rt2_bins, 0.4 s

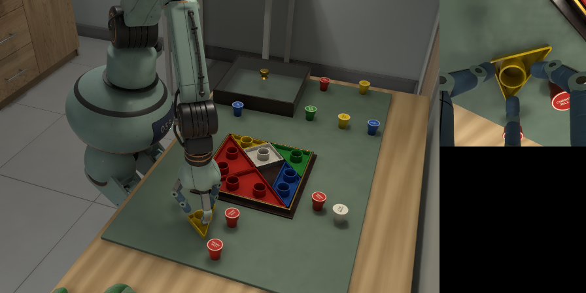R 323 -369 53, 0 0 -100, 99 16 0, 46, tips 0 -30 146, 27 15 146, -27 16 146. Base. Camera 675 -1141 857, -29 75 -59, 93 37 0

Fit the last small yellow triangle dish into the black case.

0 128 127 118 128 128 128 195 128 132 128 124 126 128 131 126 128 128 128 128
